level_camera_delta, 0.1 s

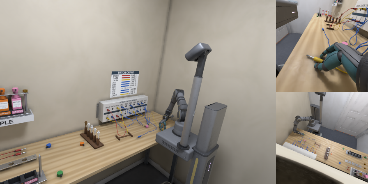R 345 764 1451, 17 82 -55, -95 0 -30, 15, tips 13 20 105, 13 59 105, 6 37 62. Base. Camera 777, 3 26 96, 99 -11 0

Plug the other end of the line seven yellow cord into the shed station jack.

R500502499500500500497t500504499i500500500m500499500
